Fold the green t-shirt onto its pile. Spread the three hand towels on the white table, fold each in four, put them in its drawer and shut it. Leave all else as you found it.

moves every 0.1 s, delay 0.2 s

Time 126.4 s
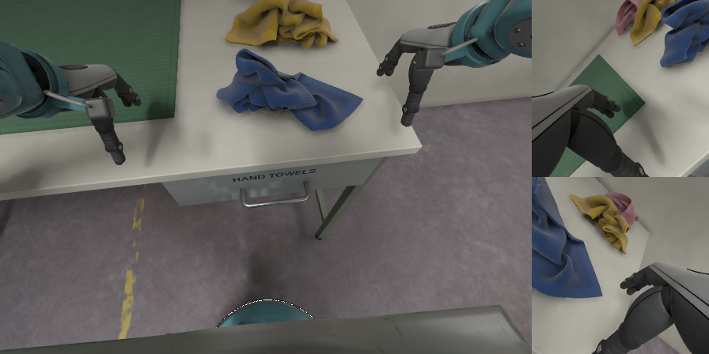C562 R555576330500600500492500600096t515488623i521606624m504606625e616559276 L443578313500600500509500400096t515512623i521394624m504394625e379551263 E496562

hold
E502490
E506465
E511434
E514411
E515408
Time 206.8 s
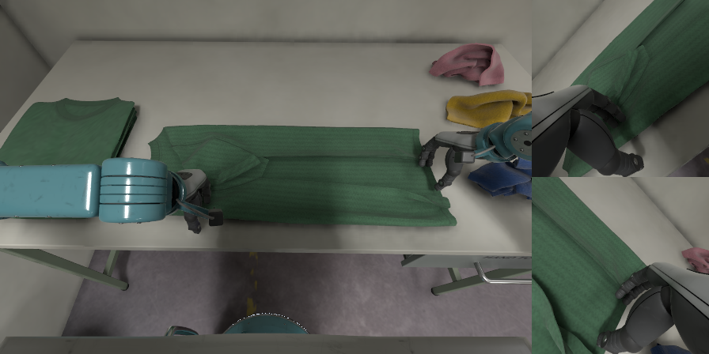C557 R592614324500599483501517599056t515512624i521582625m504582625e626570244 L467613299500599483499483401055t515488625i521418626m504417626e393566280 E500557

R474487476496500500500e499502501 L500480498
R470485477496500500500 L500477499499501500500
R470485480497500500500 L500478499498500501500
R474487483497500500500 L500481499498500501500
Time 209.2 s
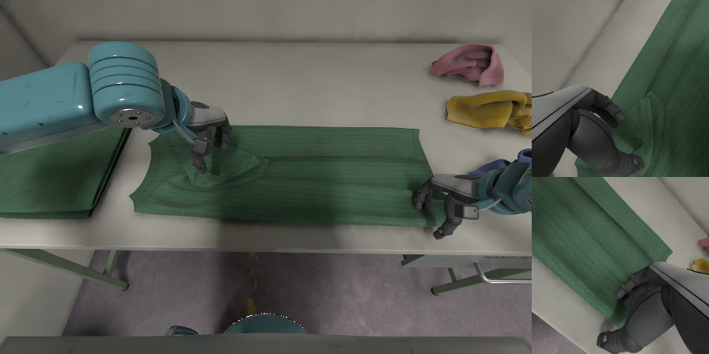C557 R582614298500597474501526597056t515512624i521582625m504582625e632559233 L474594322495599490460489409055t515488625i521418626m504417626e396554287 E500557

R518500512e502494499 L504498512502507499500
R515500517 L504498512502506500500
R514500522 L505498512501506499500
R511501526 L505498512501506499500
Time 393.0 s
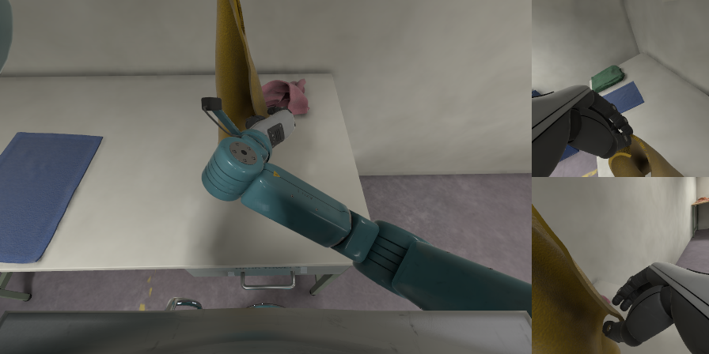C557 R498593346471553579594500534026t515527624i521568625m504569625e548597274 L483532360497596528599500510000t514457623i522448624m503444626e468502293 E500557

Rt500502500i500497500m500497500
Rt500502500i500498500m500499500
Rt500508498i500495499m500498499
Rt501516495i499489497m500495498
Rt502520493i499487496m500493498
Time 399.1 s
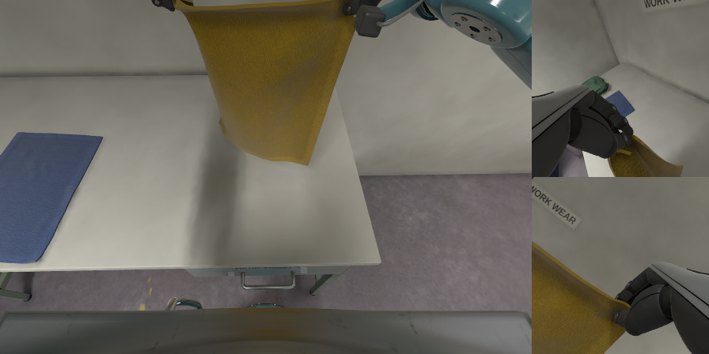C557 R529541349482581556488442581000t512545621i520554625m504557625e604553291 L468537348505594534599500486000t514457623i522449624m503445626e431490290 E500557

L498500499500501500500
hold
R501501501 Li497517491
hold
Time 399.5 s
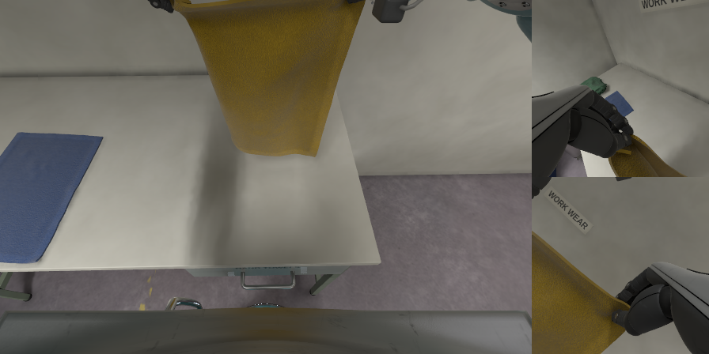C557 R529538349484582555477443579000t512545622i520554625m504557625e605549291 L468538348506594534599500484000t514457623i522449624m503445626e429488289 E500557

hold
hold
hold
L499500500
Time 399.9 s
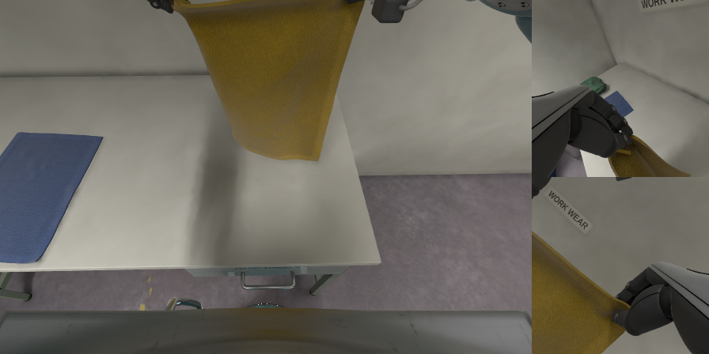C557 R529538349484582554477443579000t512545622i520554625m504557625e605549291 L468538348506594534599500484000t513456623i521449624m503445626e429488289 E500557

hold
hold
hold
hold
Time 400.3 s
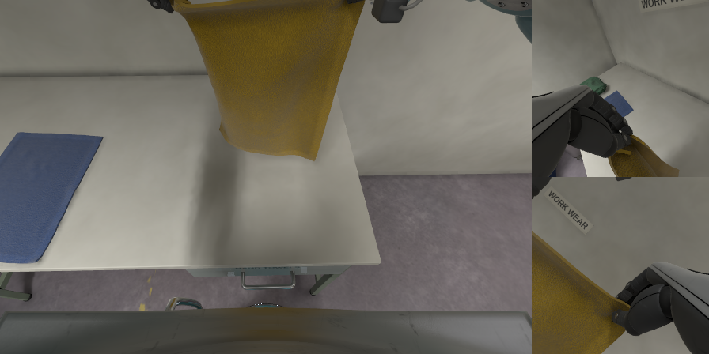C557 R529538349484582554477443579000t512545622i520554625m504557625e605549291 L468538348506594534599500484000t513456623i521449624m503445626e429488289 E500557

hold
hold
hold
hold
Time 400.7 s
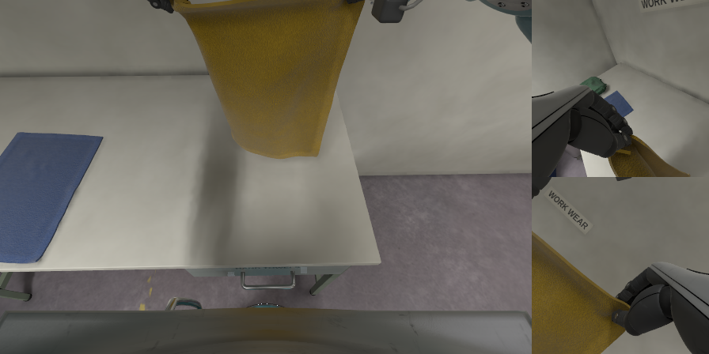C557 R529538349484582554477443579000t512545622i520554625m504557625e605549291 L468538348506594534599500484000t513456623i521449624m503445626e429488289 E500557

hold
hold
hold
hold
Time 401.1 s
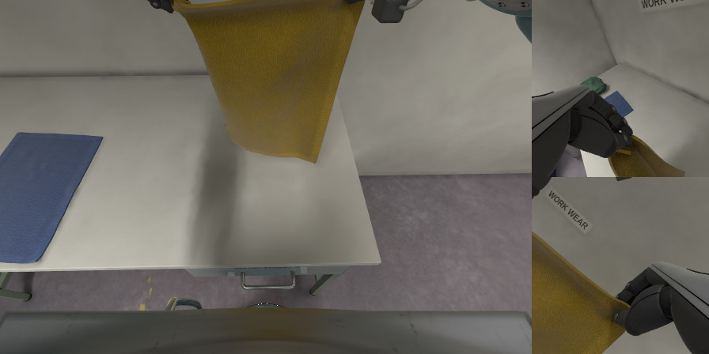C557 R529538349484582554477443579000t512545622i520554625m504557625e605549291 L468538348506594534599500484000t513456623i521449624m503445626e429488289 E500557

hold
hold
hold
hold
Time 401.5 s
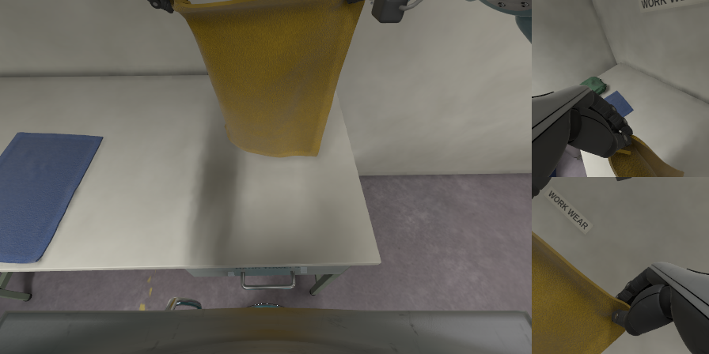C557 R529538349484582554477443579000t512545622i520554625m504557625e605549291 L468538348506594534599500484000t513456623i521449624m503445626e429488289 E500557

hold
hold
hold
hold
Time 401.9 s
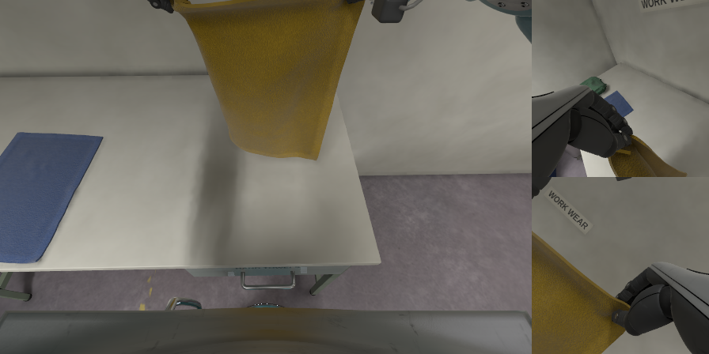C557 R529538349484582554477443579000t512545622i520554625m504557625e605549291 L468538348506594534599500484000t513456623i521449624m503445626e429488289 E500557

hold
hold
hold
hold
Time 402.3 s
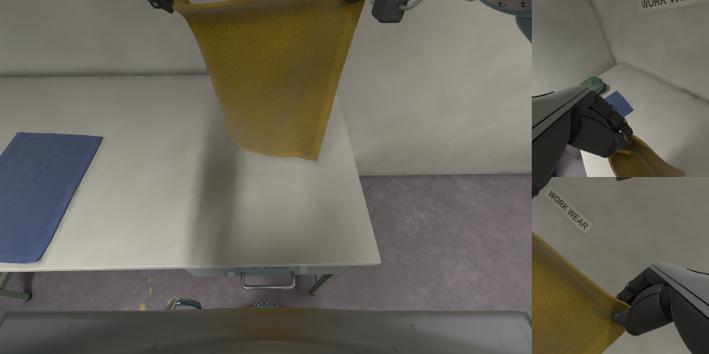C557 R529538349484582554477443579000t512545622i520554625m504557625e605549291 L468538348506594534599500484000t513456623i521449624m503445626e429488289 E500557

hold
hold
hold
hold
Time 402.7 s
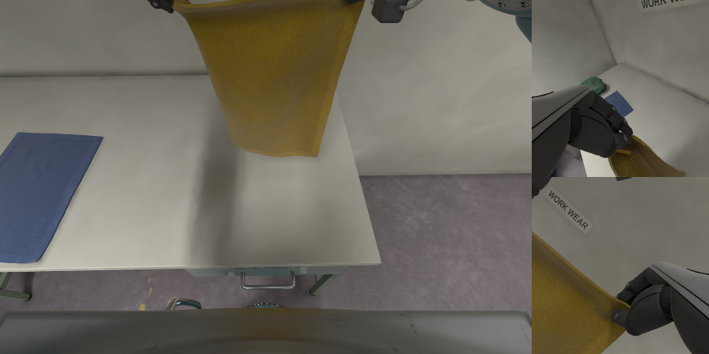C557 R529538349484582554477443579000t512545622i520554625m504557625e605549291 L468538348506594534599500484000t513456623i521449624m503445626e429488289 E500557

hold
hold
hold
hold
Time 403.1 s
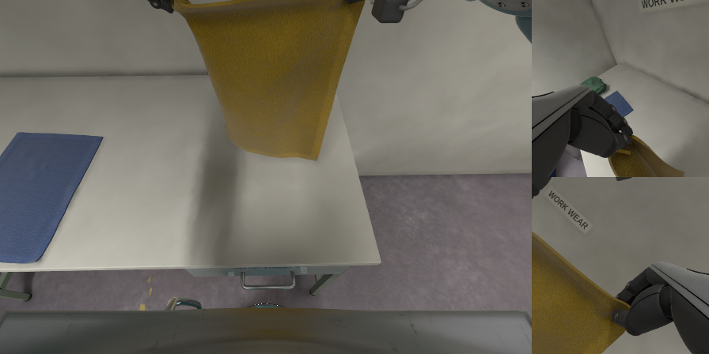C557 R529538349484582554477443579000t512545622i520554625m504557625e605549291 L468538348506594534599500484000t513456623i521449624m503445626e429488289 E500557

B500501500
B501509500
B503521501
B504535502
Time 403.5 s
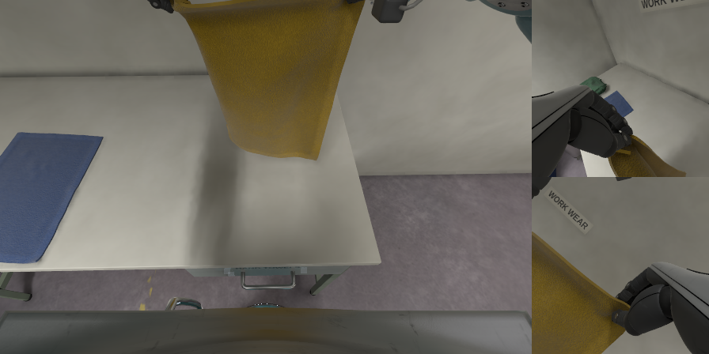C557 R529538349484582554477443579000t512545622i520554625m504557625e605549291 L468538348506594534599500484000t513456623i521449624m503445626e429488289 E500557

B505546502
B507555502
B508559503
B507560503
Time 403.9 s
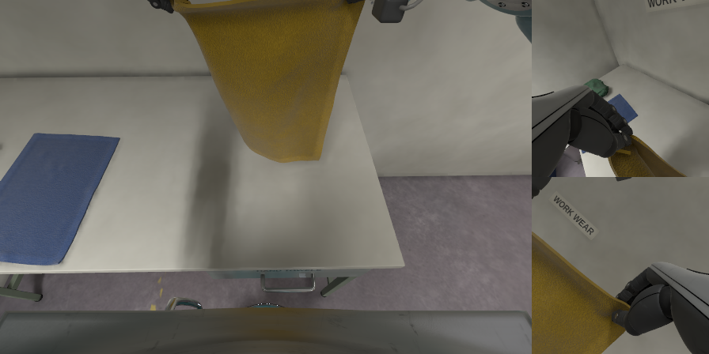C557 R529538349484582554477443579000t512545622i520554625m504557625e605549291 L468538348506594534599500484000t513456623i521449624m503445626e429488289 E500557

B507558502
R502500500 B506552502
B505543502
B504531502
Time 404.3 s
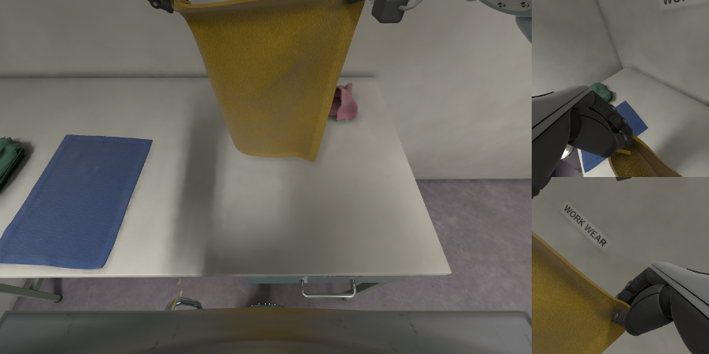C557 R529538349484582554477443579000t512545622i520554625m504557625e608549290 L468538348506594534599499484000t513456623i521449624m503445626e433488289 E500557

B502518501
hold
hold
hold
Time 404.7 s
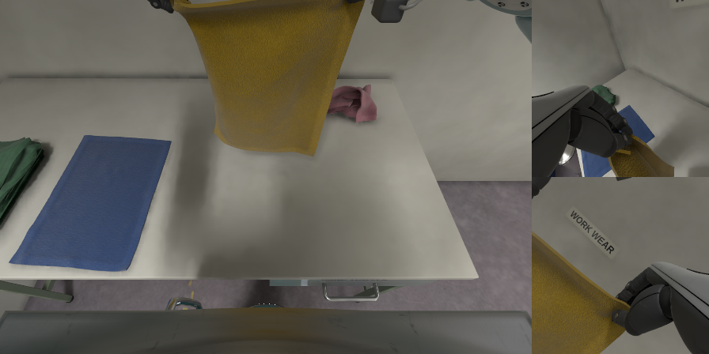C557 R529538349484582554477443579000t512545622i520554625m504557625e606549291 L468538348506594534599499484000t513456623i521449624m503445626e430488289 E500557

hold
hold
hold
hold
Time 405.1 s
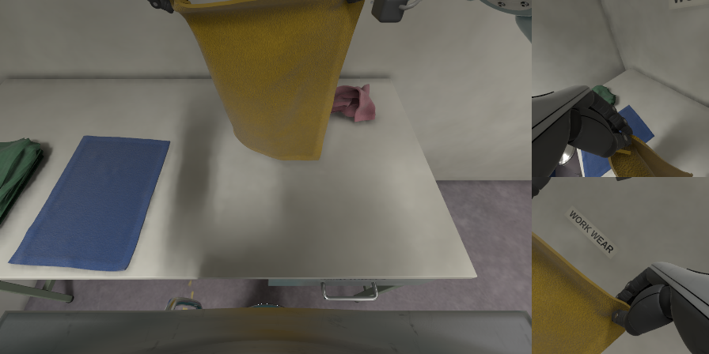C557 R529538349484582554477443579000t512545622i520554625m504557625e605549291 L468538348506594534599500484000t513456623i521449624m503445626e429488289 E500557

R501500500500500500500 L501500500500500500500
hold
R499500501 L498500501m502512494
R497501506 L496501506502500500500
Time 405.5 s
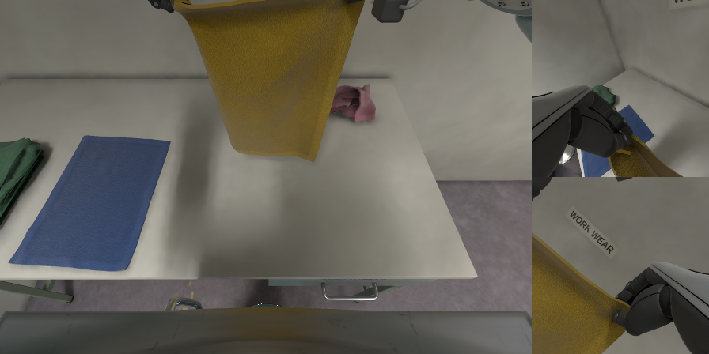C557 R529538349484582554477443579000t512545622i520554625m504557625e605549291 L468538348506594534599499484000t513456623i521449624m503445626e429488289 E500557

R494503512501501500500 L493502512504500500500
R491504517 L490503517504500499500
R489504520501501501500 L487504519504500499500
R488504523 L486504522505500500500
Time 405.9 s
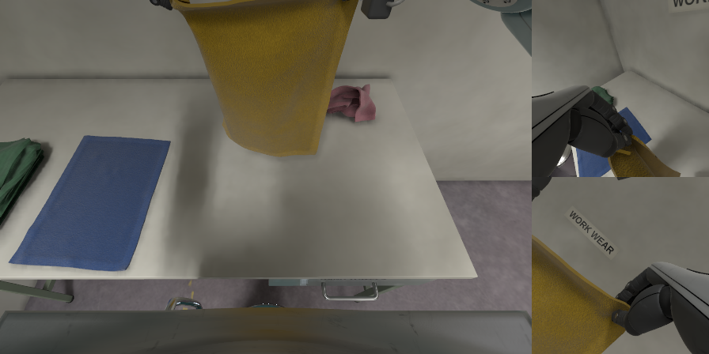C557 R527538352484582555477443579000t512545622i520554625m504557625e603549292 L466538351507592537599500484000t513456623i521449624m503445626e429489289 E500557

R487504524502500500500 L486504524505500500500
R486505526502500500500 L485504526505500499500
R485505528 L483504528505500499500
R484505529501501501500 L482505529505500500500e496507504
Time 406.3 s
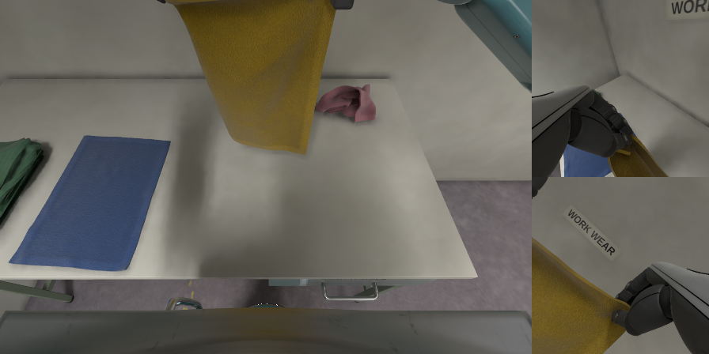C557 R522539360484581556478442578000t512545622i520554625m504557625e597550296 L462539359507590542599500484000t513456623i521449624m503445626e426492291 E500557

R483505529502501501500 L483505530505500500500e498507504
R483505529 L484505530505501499500
R484505530502501500500 L483505530506501499500
R483505530 L482505530506500500500
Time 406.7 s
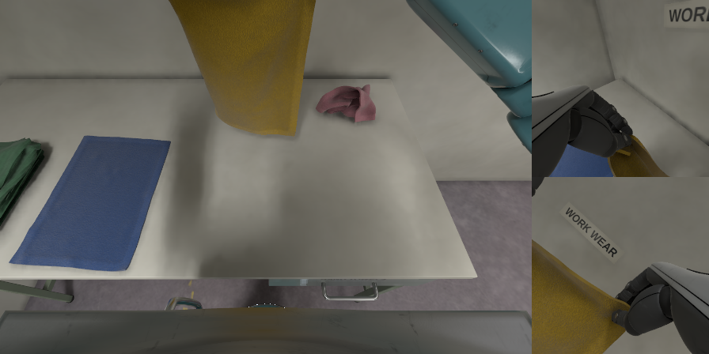C557 R514541373483580558478440577000t512545622i520554625m504557625e589551300 L454541373509587549599500483000t513457623i521449624m503445626e425495293 E500557

R483505529502500500500e478496508 L483505529505500500500
R484505527502500501500e479496507 L484505528505500499500
R485505526502501501500e477497506 L485504527506500499500
R486504524e477496505 L486504525506500500500
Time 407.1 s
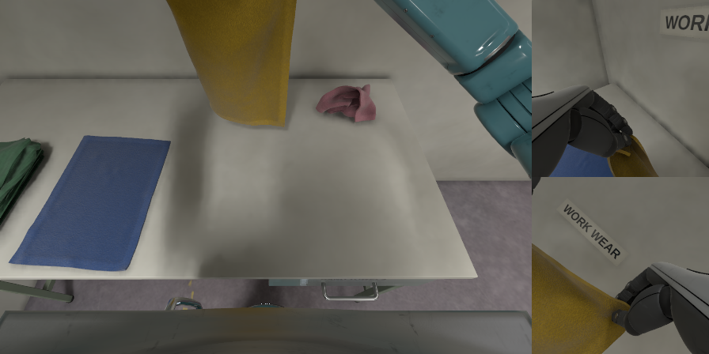C557 R507543386484579559479439576000t512545622i520554625m504557625e579550303 L447543385510583555599500483000t513457623i521449624m503445626e424500296 E500557

R487504522 L487503523505500500500
R488504520502500500500 L488503520505500499500
R489504518 L490503518505500499500
R491504514502501501500 L491503514505500499500
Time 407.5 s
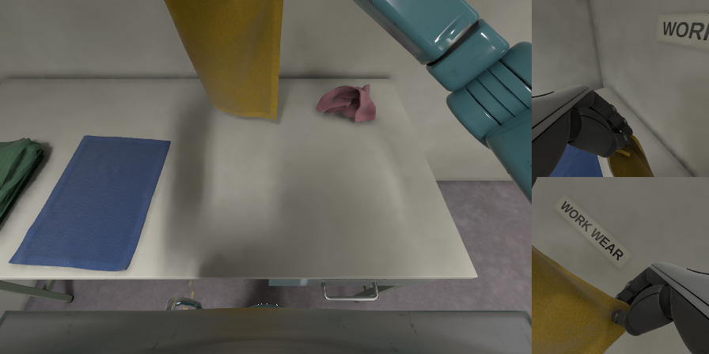C557 R502544394484578560480438576000t512545622i520554625m504557625e570548305 L442545394510580560599500483000t513457623i521449624m503445626e425505299 E500557

R493503511 L494502511505501500500
R497502506501500500500
L499500502502500500500
hold
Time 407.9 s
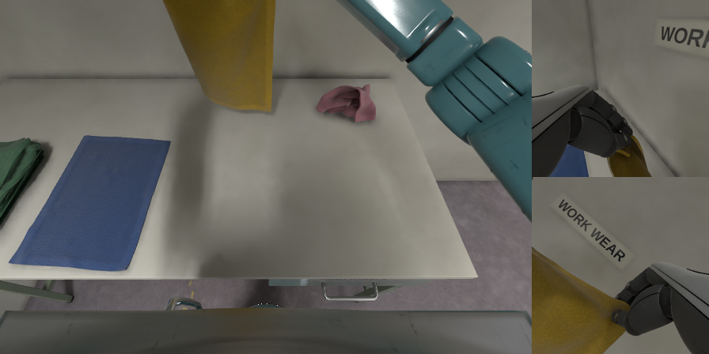C557 R498545401483577562481436575000t512545622i520554625m504557625e563547306 L438546401512575565598500482000t513457623i521449624m503445626e426509300 E500557

hold
hold
R500505496500499500500 L499505496
R500510492499497500500 L500510491499499500500e494497497
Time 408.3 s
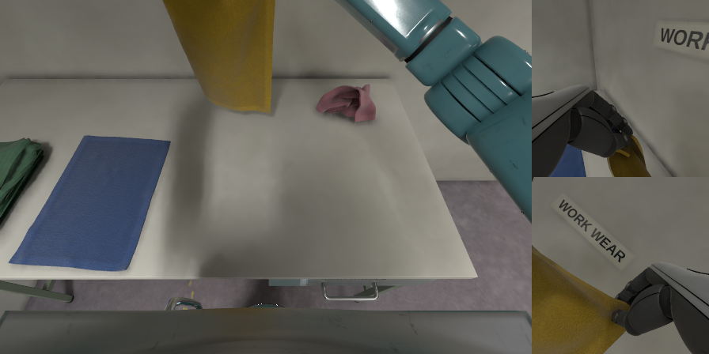C557 R498546401483577562480436574000t512545622i520554625m504557625e562547306 L438546402512574566598500483000t513457623i521449624m503445626e425509300 E500557

R500514488499497500500 L500513487e492496497
R500515486499497499500 L500515486498500500500e488500497
R500518484498496499500 L499518484498500500500e484505498
R500519483498496500500 L500519483498499501500e486506498
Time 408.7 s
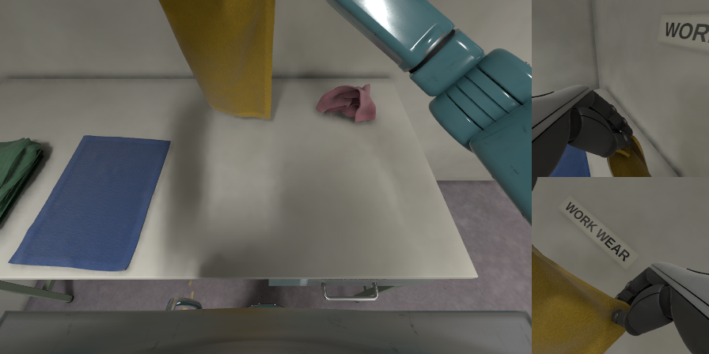C557 R498549398482577561478436574000t512545622i520554625m504557625e565550305 L438549398511575565599500483000t513457623i521449624m503445626e423508299 E500557

R501519482498497500500 L500519482498499501500e489503498
R501519481498497499500 L500519481497499500500e489502497
R500520479497496499500 L500519478496499500500e486508498
R500521476496496498500 L500520476495500501500e485510498
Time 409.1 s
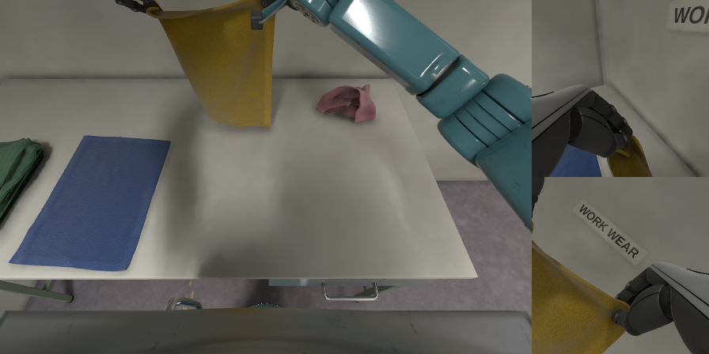C557 R498557391479579558474438574000t512545622i520554625m504557625e571556303 L438557391510577563599500484000t513457623i521449624m503445626e417510298 E500557

R500521474496497498500 L500522474494500501500e488505497
R500521472496497498500 L500521473494499501500
R500523472496496499500 L499522472494499501500
R500523472496496499500 L500523471494499501500
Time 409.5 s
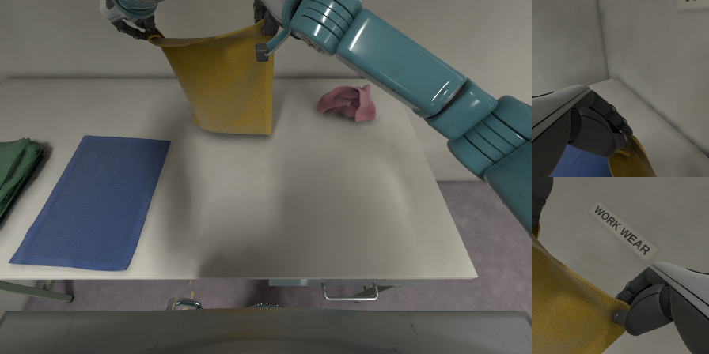C557 R498567379478582553468443576000t512545622i520554625m504557625e577561301 L438567379509581557599500485000t513457623i521449624m504445626e412513297 E500557

R500523472496497498500e512510492 L500524471495499500500e488513498
R500524471496498498500e511509492 L500524471495500500500e487516498
R499525470496498498500 L499525471495500501500e489513498
R500525470496498498500 L499525471495500501500e494509499
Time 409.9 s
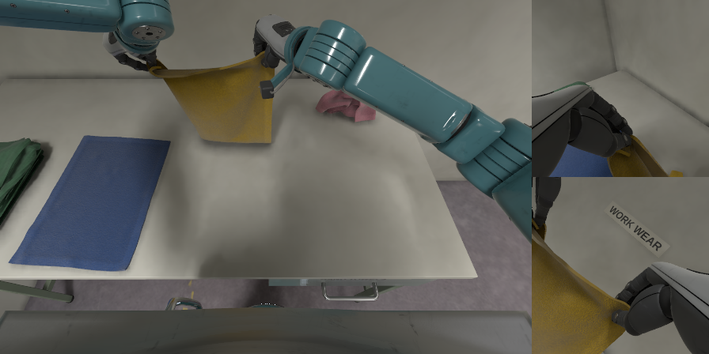C557 R498577367478585547464448577000t512545622i520554625m504557625e582567297 L438577367507585551599500486000t513457623i521449624m504445626e407515296 E500557

R500526469496498498500 L500526469495499501500e494509499
R500527469496498498500 L500526469495499500500e494509499
R500527470497498498500 L499526469495500500500e495510500
R500527470497498498500 L499527470495500501500e495515500
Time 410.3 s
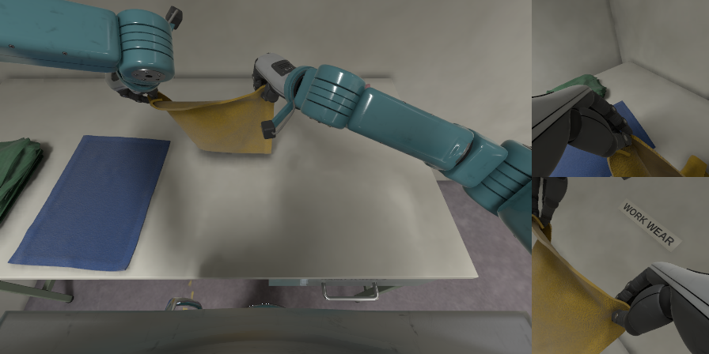C557 R498587354479588542460453579000t512545622i520554625m504557625e586572292 L438587354506589546599500487000t513457623i521449624m504445626e403520295 E500557

R500528471496498498500 L500528471495499501500e493527500
R500527473496498498500 L500528473495499501500e490537498
R499527474496498498500 L499528474495500500500e489540495
R500529475496498498500 L499529475495500500500e491538494
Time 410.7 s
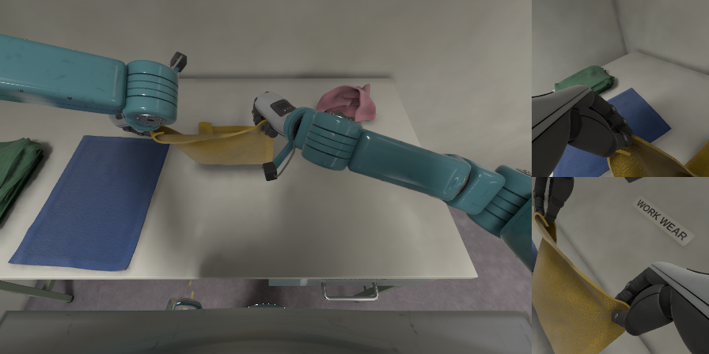C557 R498599341480591537457458580000t512545622i520554625m504557625e588579287 L438599341505592540599500488000t513457623i521449624m504444626e400528295 E500557

R500529478496498497500 L500529479495499501500e497532496
R500530481495497497500 L500530481494499501500e501527497
R500533483494497497500 L500533483493500501500
R500534485493497496500 L500534485492500501500
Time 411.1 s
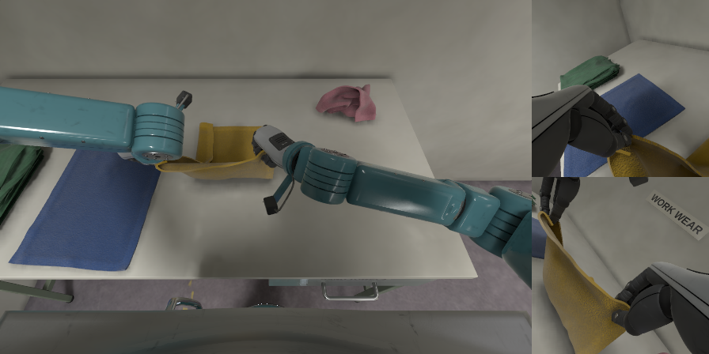C557 R498612331482593532453464581000t512545622i520554625m504557625e590584282 L438612331504594533599500488000t513457623i521449624m504444626e397543293 E500557

R499534486493497495500 L500534486492499501500
R499532486493496496500 L500533486492499501500
R500529485493496496500 L500529486492500501500
R501525486494497496500 L500524485493500501500
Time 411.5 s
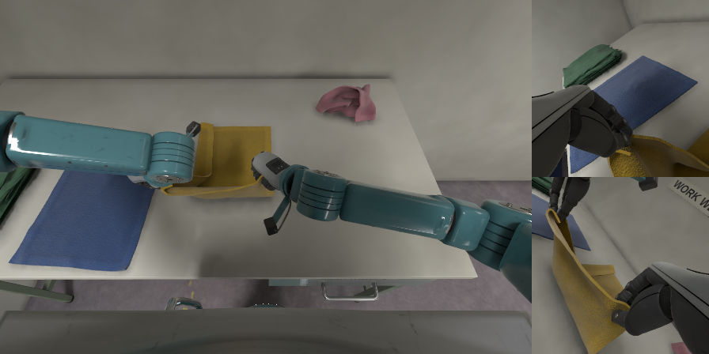C557 R497626324486597522448474581000t512545622i520554625m504557625e589587278 L438626324502597522599500489000t513456623i521448625m504444626e399552293 E500557

R500520485495497496500 L500520484494499500500
R499517482496498497500e499503498 L499517482496499500500
R500515481497498498500 L499514481497500500500
R500513480497498498500 L499513480497500500500e497517491
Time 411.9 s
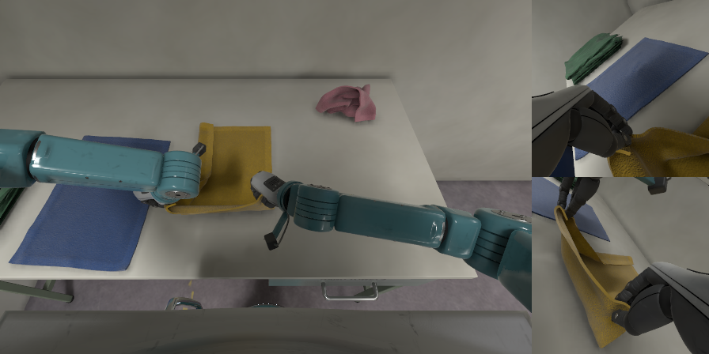C557 R498636317491599513443484580000t512545622i520554625m504557625e588590276 L438636317501599513599500490000t513456623i521448625m504444626e401558292 E500557

R500512479496498497500 L500513479496499501500e496520488
R499512479496498497500 L499512479497499501500e497519488
R500511480497498497500 L499511480497500500500e497516489
R500510480497498498500 L500510481497500500500e497515489
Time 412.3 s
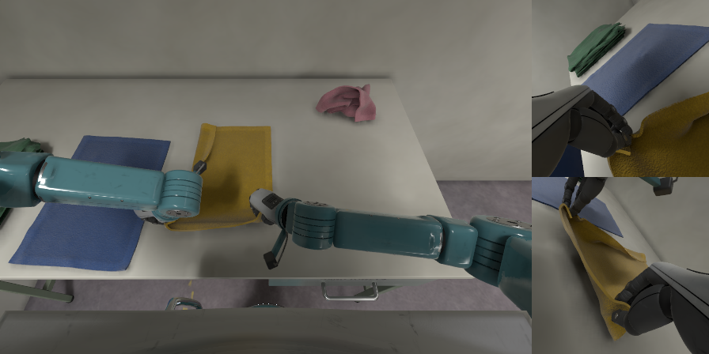C557 R497642308494599508440490580000t512545622i520554625m504557625e588591274 L438642308501600508600500491000t513456623i521448625m504444626e400565289 E500557

R500508482497498498500 L500508482497500500500e498513490
R500507485497498497500 L499507484497500501500e499510492
R500506488496498497500 L499506488496499501500
R500505490496498498500 L500505491
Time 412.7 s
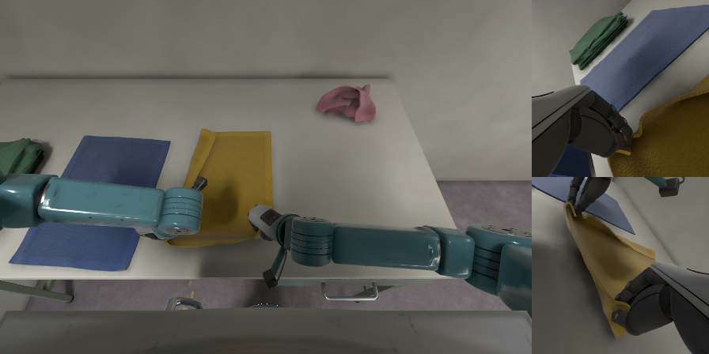C557 R497646300497600504438495578000t512545622i520554625m504557625e587593272 L438646300500600504600500491000t513456623i521448625m504444626e399571284 E500557

R501503495498498498500 L500503495498500500500
hold
R500500500
R500500500
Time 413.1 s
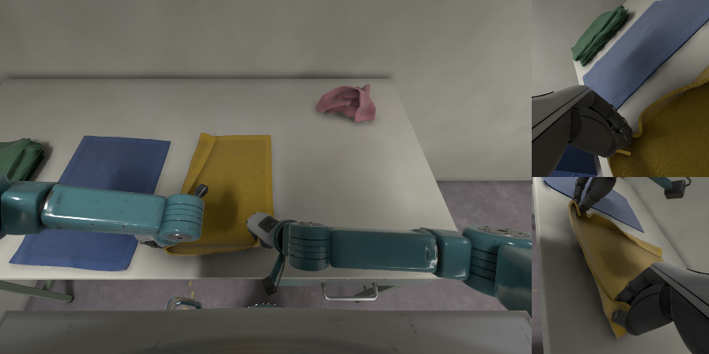C557 R497648297500600500436500577000t512545622i520554625m504557625e586594272 L438648297500600500600500491000t513456623i521448625m504444626e399573283 E500557

hold
hold
R501500501499500500500t507523488 L499500500500501501500t506473486
R500500501498499499500t506515493i500487494m500492496 L500500500500501502500t504481491i499512494m501509495
R500500501498499498500t504499500i501498499m500499499 L500499500500501503500t503498499i500500499m501501498
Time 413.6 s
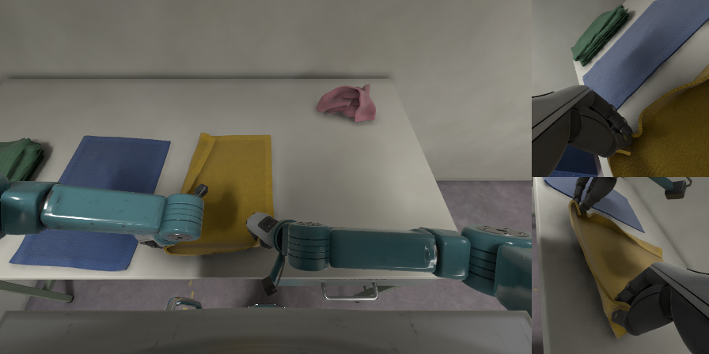C557 R497648297500600500436500577000t512545622i520554625m504557625e586594272 L438648297500600500600500491000t513456623i521448625m504444626e399573283 E500557

R500499501498499498500t503491503i501504501m500501500 L500499500500501503500t502506501i500496501m500499499
R500499501498499498500t504485503i500509501m500505500 L500500501500502502500t502513502i499490501m500493499
R500499501498499498500t503489502i500505500m500503500 L501500501501502502500t502508501i499495500m500497499
R499499501497499498500t501489501i500507500m500506500 L501499501501502502500t501509501i499492500m500494500
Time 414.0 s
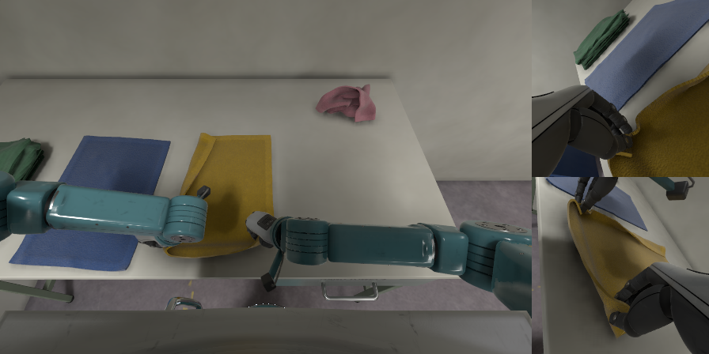C557 R497648297502600497435503576001t513542623i521557625m504558625e586593273 L438648297496600500599504490000t514459623i522445625m504443626e401574283 E500557

R499499501497499498500t500498500i500501500m500501500 L501499500500501502500t500502500i500498500m500499500
R499499500498499498500t500495500i500505500m500506500 L500500501500501502500t500506500i500494500m500494501
R500500500498499498500t500499500i500501500m500502500 L500500501500502503500t500501500i500499500m500498500
R500500502498499498500t500494500i500507500m500507500 L501499501500502503500t500506500i500494500m500493500
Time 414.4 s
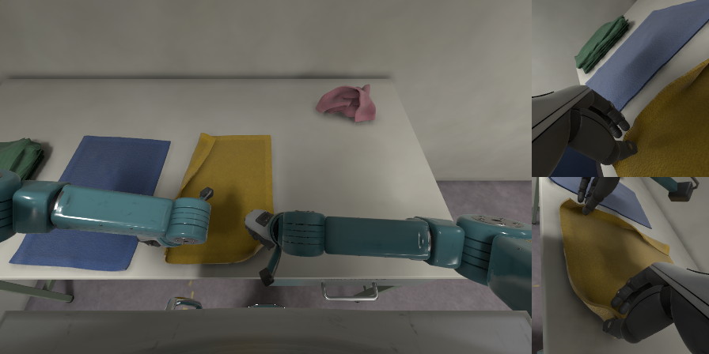C557 R497647297506600493434509575019t516529625i521564626m504563625e584592275 L438647297493600501599507487017t516469625i521437625m504438625e402574284 E500557

R499499503498498498500t500499500i500502500m500502500 L502499502501502502500t500501500i500499500m500498500
R499499503498498498500t500494500i500506500m500506500 L502500503501503502500t500507500i500493500m500494500
R499499502498498498500t500499500i500501500m500501500 L503500504500503502500t500502500i500499500m500499500
R499500503498498498500t500493500i500506500m500506500 L504499504500503502500t500507500i500494500m500494500
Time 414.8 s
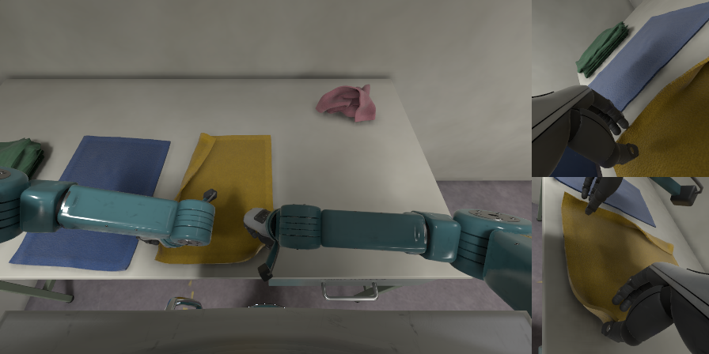C557 R497647298509599491433513573028t515525625i521569626m504569625e583591277 L438647298490599502598511484026t515474625i521433625m504432625e404575285 E500557

R499500504498498498500t500498500i500501500m500501500 L504499504501503502500t500501500i500499500m500499500
R498499504498498499500t500493500i500506500m500506500 L503500504501503503500t500506500i500493500m500494500
R498499503498498499500t500499500i500501500m500501500 L502500504500503503500t500501500i500499500m500499500e508497507
R499500502498498498500t500494500i500506500m500506500 L502499503500503502500t500506500i500494500m500494500e507495508
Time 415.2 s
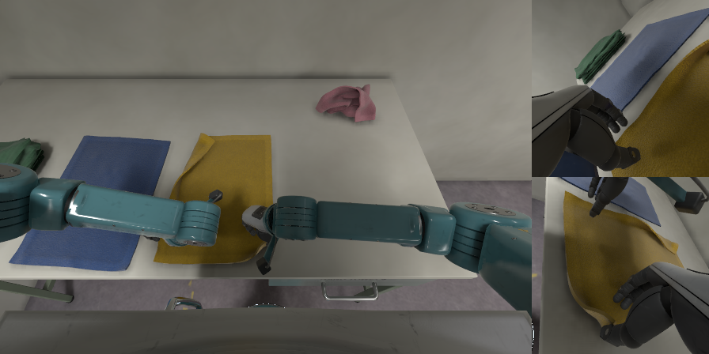C557 R497647299512599488431517571037t515521625i521573626m504573625e581590279 L440647300486599503597514480036t515479625i521428625m504428625e406575286 E500557

R499500502498498498500t500493500i500507500m500507500 L502500502501503502500t500508500i500492500m500492500e506496506
R499502501498498498500 L501503500i500493500
R500504499498498498500 L500505499500502500500
R501505499498498498500 L499506499500503500500
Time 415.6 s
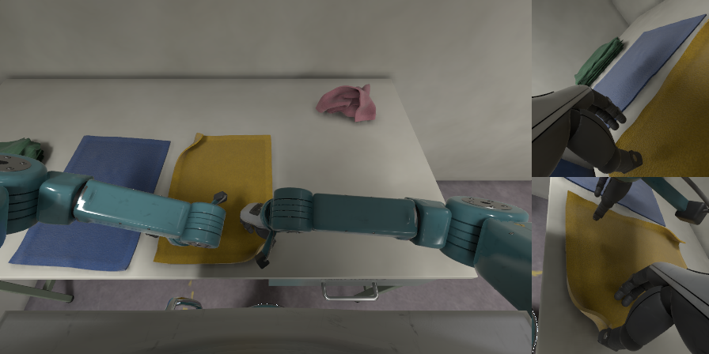C557 R496647300515598486429520568051t515514625i521580626m504580626e580589281 L440647301483598505595518476051t515486625i521420626m504420625e409574289 E500557

R501504498498498498500 L498506498500503500500
R501503496499498498500 L496504496500502500500
R501501493499497498500 L494501493500503500500t500499500m500501500
R502500488499497498500 L491500490500503500500
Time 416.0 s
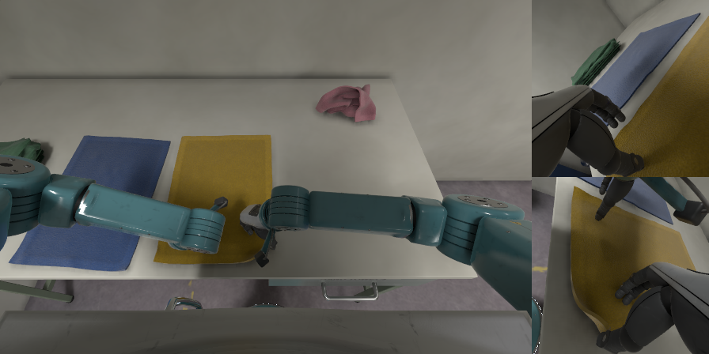C557 R497649299518597483428525565055t515512625i521582626m504582625e578589282 L440649300483598505595518472055t515488625i521418626m504418625e409574288 E500557

R503500485498497498500 L488500487500503500500i500501500
R504500482498497499500 L485500484500503500500
R505500480498497499500 L484500482500503500500
R505500478499498498500 L483500481500503500500i500501500m500501500
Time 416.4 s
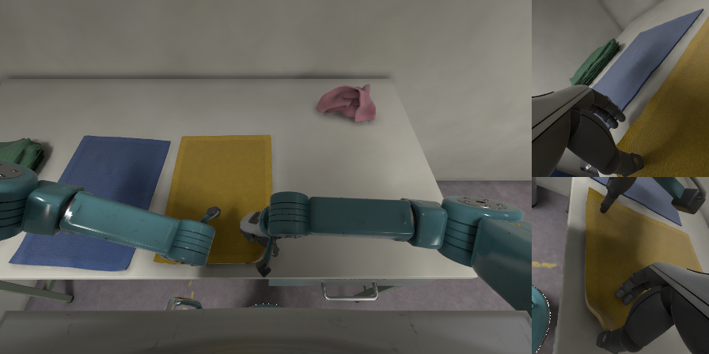C557 R498649295521596483426527562055t515512625i521582626m504582625e578589282 L436649296483598506593518469054t515487625i521418626m504418625e405574286 E500557

R506499479499498498500e503501499 L484500482500503500500
R507499482498497498500e504499500 L485500484500503500500t500496500i500503500m500502500
R507499484498497498500 L487500486499503500500t500498500i500501500e485501486
R507499488498497498500 L490500489499503500500t500497500i500502500e487503485
